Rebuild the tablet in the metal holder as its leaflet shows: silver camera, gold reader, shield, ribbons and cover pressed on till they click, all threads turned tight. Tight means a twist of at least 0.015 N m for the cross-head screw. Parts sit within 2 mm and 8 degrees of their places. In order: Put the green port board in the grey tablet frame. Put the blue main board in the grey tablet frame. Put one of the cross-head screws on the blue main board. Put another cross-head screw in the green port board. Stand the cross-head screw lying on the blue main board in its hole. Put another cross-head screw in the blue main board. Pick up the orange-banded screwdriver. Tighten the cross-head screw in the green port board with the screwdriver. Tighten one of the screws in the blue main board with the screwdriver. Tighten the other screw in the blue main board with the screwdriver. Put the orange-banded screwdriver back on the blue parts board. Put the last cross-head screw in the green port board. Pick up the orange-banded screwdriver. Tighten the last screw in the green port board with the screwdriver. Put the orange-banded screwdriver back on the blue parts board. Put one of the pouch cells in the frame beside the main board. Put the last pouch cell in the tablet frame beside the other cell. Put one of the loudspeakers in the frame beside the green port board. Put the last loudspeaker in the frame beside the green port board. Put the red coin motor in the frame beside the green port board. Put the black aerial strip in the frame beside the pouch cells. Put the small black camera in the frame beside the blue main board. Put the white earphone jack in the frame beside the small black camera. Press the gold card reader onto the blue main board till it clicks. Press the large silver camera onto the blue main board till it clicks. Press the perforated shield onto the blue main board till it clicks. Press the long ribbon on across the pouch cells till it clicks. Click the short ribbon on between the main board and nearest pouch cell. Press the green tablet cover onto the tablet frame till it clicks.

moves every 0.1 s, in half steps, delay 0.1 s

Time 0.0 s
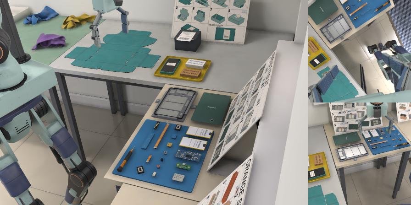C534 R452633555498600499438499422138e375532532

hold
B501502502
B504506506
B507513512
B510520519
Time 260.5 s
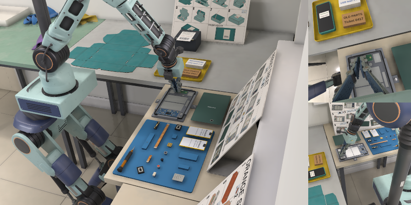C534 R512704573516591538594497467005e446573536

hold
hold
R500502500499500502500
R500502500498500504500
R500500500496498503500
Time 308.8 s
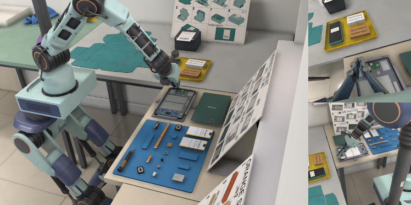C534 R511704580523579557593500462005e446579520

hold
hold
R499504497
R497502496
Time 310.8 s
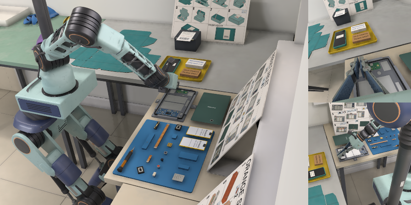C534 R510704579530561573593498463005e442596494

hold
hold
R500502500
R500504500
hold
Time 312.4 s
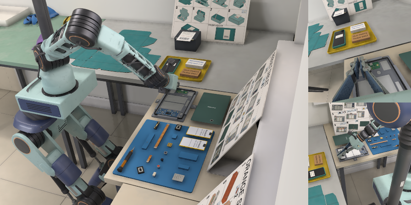C534 R510704579530561573593500462005e443596494

R500500500501500503500
hold
hold
R500502500
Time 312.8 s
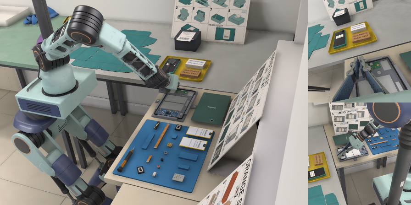C534 R510704579529561574593501463005e443595495

hold
R500502500
hold
hold
R500502500
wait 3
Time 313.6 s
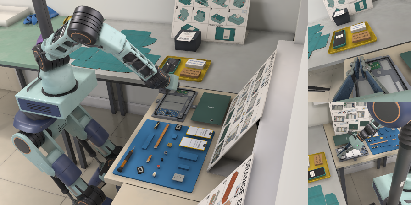C534 R510705579529561574593501463005e443595495

hold
R500504500
hold
hold
hold
hold
R500506500
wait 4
R500504500496500503500
R500502500
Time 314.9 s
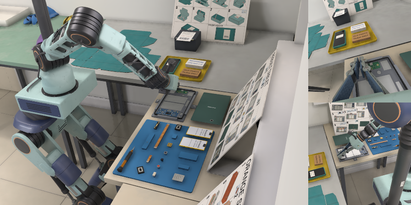C534 R510705579529561574593501463005e444595496

R500502500497500501500
hold
hold
R500504500496500503500
hold
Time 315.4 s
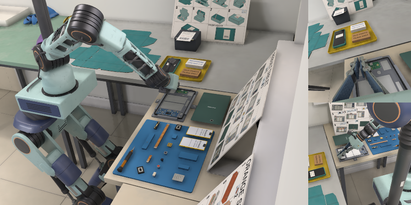C534 R510705579529562573593501463005e444594497

R500504500497500501500
hold
hold
R499504497
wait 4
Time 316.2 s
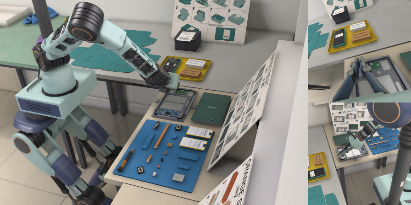C534 R510705579528563572593501463005e444593498

R499504497498496499500
R497504496496494498500
hold
R499504497
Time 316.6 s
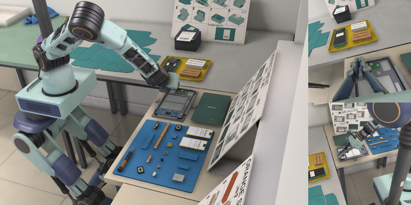C534 R510705579527564572594500465006e444593498

hold
hold
R499502497
hold
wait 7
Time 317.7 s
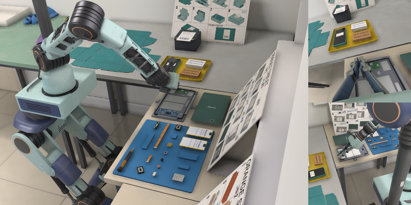C534 R510705579527564572594500465005e444592498

hold
R499502497500502500500
R499502497500504500500
hold
R499502497
hold
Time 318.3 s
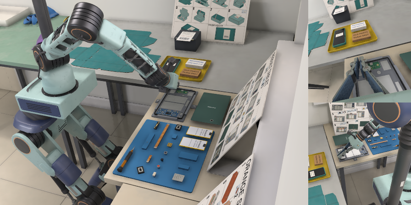C534 R510705579528563572593500464005e444593497

hold
hold
hold
R499504497
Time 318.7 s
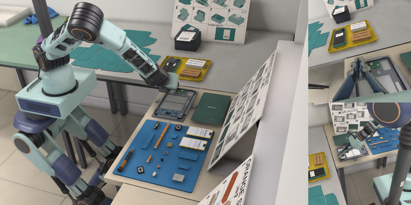C534 R510705579528563572593500464003e444593497

hold
hold
hold
R501502498
R502502501
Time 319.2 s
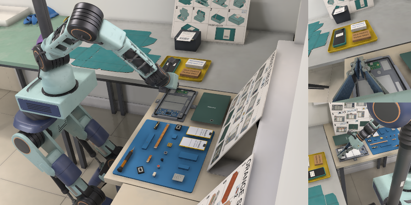C534 R510705579528563572593500464003e444593497

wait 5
R502502501
hold
hold
R502500501498500499504
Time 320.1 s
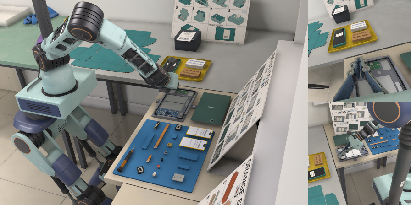C534 R510705579528564572593500464003e444593498

R500500500
hold
R500500500
R500496500
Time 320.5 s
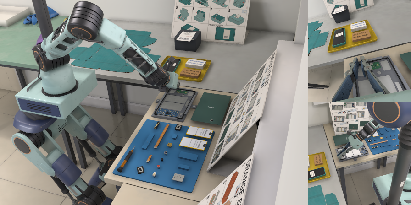C534 R510704579528564571593499464010e443592498

R501494498
R501494498
R501498498
hold
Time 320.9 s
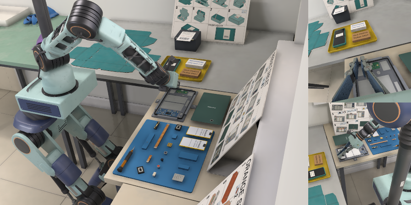C534 R510704578528564571593499464010e443591498

hold
R500500500502500501503
R500500500502500501503
R500500500500502500495
hold
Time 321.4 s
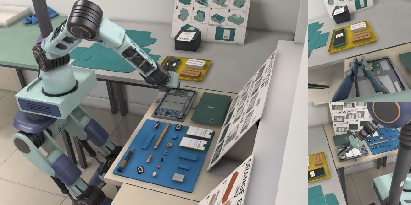C534 R510704578528564572593500464013e443592498

hold
hold
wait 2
R500500500500498500504
hold
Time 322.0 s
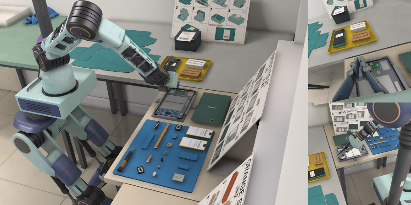C534 R510704578528564572593499463006e443592498

hold
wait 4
R500500500500500500503
R500500500500500500503
R500500500500500500496
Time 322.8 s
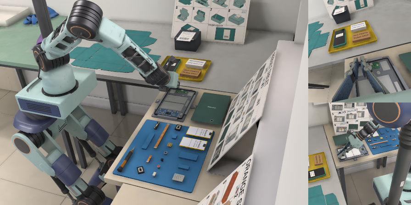C534 R510703578528564572593500464013e443592498

hold
hold
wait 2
R500500500500500500504
hold
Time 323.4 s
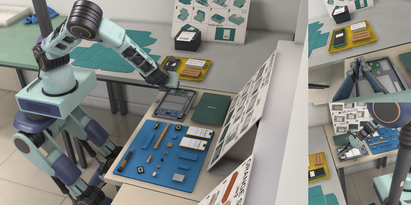C534 R510703578528564572593500464006e443592498

R500500500500500500504
hold
R500500500500500500497
hold
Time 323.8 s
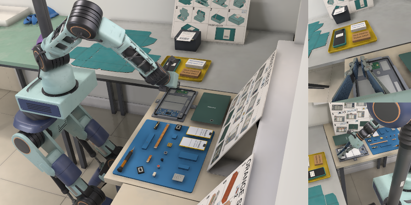C534 R510703578528564572593500464011e443592498

hold
hold
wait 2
R500500500500500500505
hold
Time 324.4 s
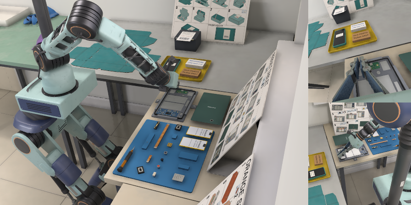C534 R510703578528564572593500464007e443592498

hold
hold
R500500500500500500497
hold
hold
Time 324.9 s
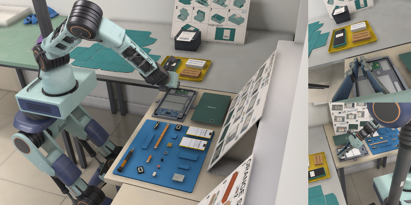C534 R510703578528564572593500464006e443592498

hold
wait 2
R500502500499498502500
R500502500496496503500
hold
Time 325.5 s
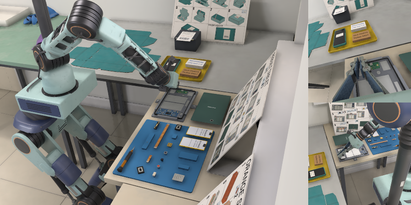C534 R510704578527564572594500465005e444591500

hold
hold
hold
R500502500
R500502500501498503500
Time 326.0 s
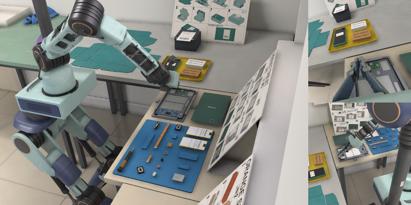C534 R510704578526565571594500465005e444590500

R500502500
hold
hold
R500502500
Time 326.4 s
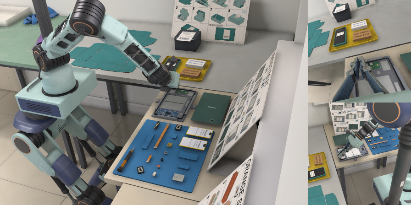C534 R510704578525565572594501466005e445590501

R500504500
hold
hold
hold
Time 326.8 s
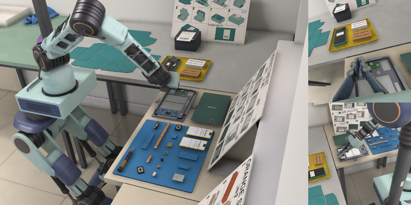C534 R510704578525565572594501466005e445591501

hold
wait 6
R500504500
hold
hold
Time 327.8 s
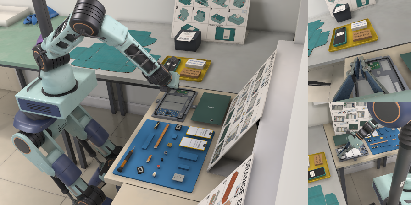C534 R510704578525565572594501466004e445591501

hold
hold
hold
hold
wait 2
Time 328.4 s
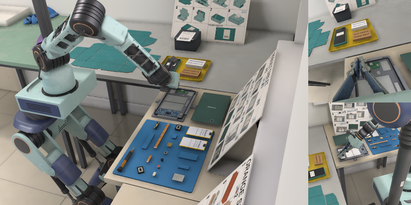C534 R510704578525565572594501466003e445591501

hold
hold
hold
hold
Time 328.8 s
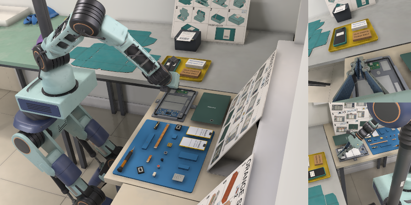C534 R510704578525565572594501466002e445591501

hold
hold
hold
hold
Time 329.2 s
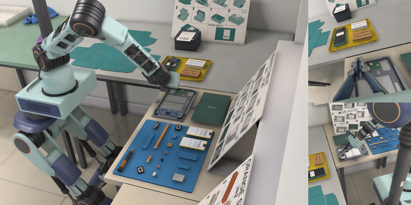C534 R510704578525565572594501466001e445591501

hold
R498502499
R498500499
hold
R501498498
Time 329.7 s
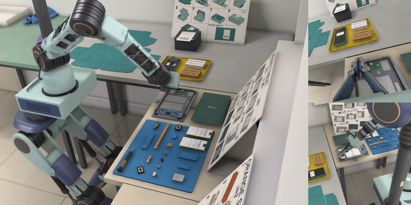C534 R510704578525565572594501466001e445591501

R501496498
R500496500
hold
R500498500
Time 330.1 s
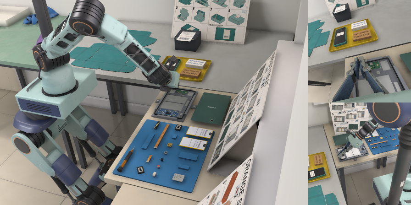C534 R510704578525565572594501466005e445590501

hold
R500500500
hold
Re494512481
Re488524465
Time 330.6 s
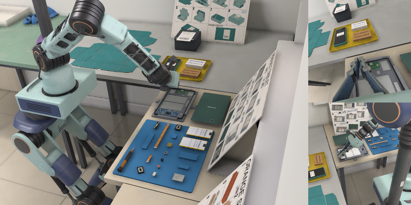C534 R510704578525565572594501466005e444591500

Re486528460
Re487528463
Re488528465
Re489528468
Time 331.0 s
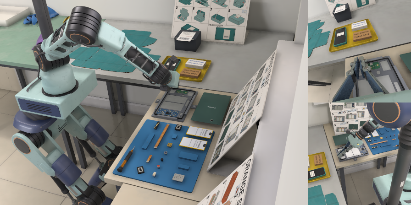C534 R510704578525565572594501466005e441597492

R500498500e490528471
R502494501500502500507e488518479
R502486501497506501500
R499482502492512503500
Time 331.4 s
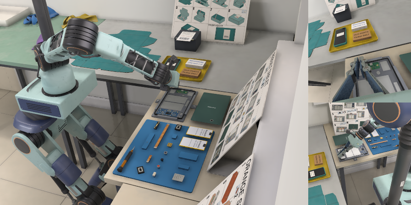C534 R510703578526566571594501465010e439600488

R500488504480528508500
R498498508472538516500
R498502508471540519500
R500502504471538519500
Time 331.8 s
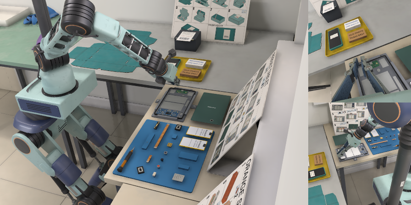C534 R510701579533578554584502445012e440580509

R503500504475534519500
R504498502480528519500e497450639
R504498500481526517500
R504500502481528520500e494480617
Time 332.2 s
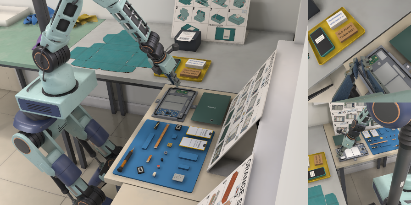C534 R511701580532589532568502426012e439568540

R505500504483530521500
R504502500482534523500e504502589
R504502500483540525500
R504504497486548524500
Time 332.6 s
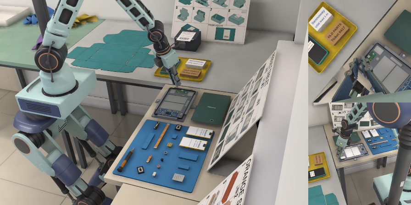C534 R512700581522596514547502412012e440568559

R502504496490554515500
R499502497496556505500
R499500497500554491500
R495500496499552479500
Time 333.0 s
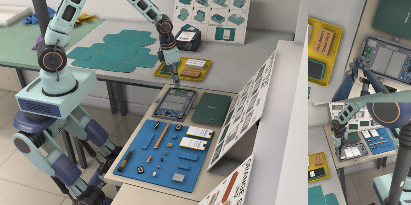C534 R512701580517599502509501400012e439569569

R492500498497548470500
R491500500494544466500
R494500499492538467500e446512598
R494502499488534470500
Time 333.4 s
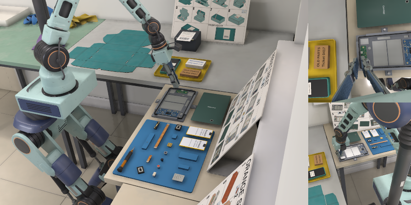C534 R511701580537593491474501403012e428568585

R493502501488536470500e433550634
R496500505484536470500
R496500503481538471500
R497500505480544473500e422612629
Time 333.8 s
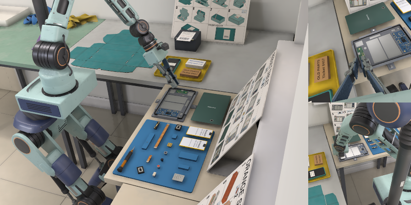C534 R509701580551581471450500414012e412583615

R498500504484548479500
R501502503490552488500
R502504501496556498496
R503504499501558503500
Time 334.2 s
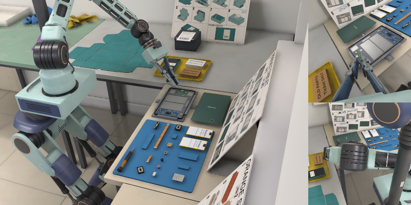C534 R509701581544571445421501438012e409600628

R503504499504556502500
R501502498502556501500
R500502500502556501500
R503502499502556501500
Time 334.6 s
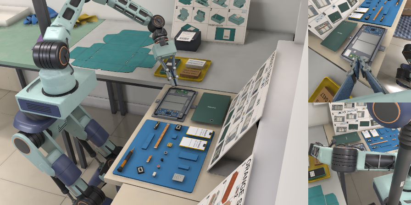C534 R509701581516573433403501477005e423609629

R503504499502554501500
R501506498502544501500
R501506498502530501506
R500504500502514501500
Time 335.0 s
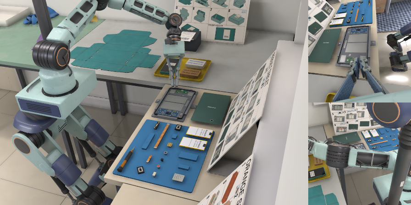C534 R510702581491573433401500513005e436617625

R500502500
hold
hold
hold
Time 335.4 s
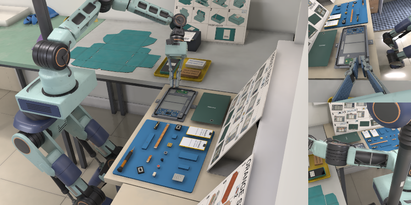C534 R510702581488574434401500517011e437617625

R502500501498512499500
R503502504496522500500
R506502505495526502500
R505502504495524502500
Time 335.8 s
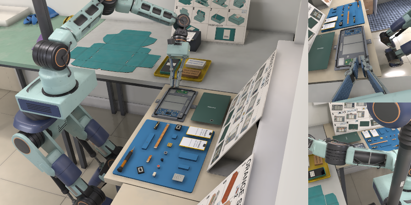C534 R510703582479572434405500530011e443621623

R502502501497516501500
R500502500
hold
hold
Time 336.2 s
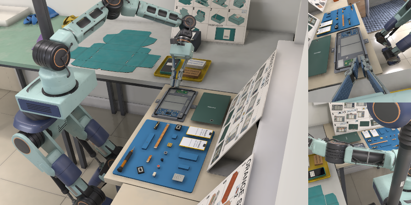C534 R511703582474571435407500537011e446624621

hold
R500498500500500500503
R500498500500500500503
R500500500500500500496
hold
